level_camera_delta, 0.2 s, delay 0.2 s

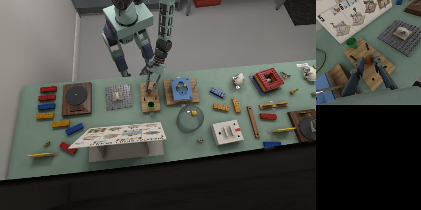R -22 970 479, -28 73 -62, -92 -1 40, 29. Base. Camera 1028, 3 93 36, 100 -3 0

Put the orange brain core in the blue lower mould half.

R501485500500500500497
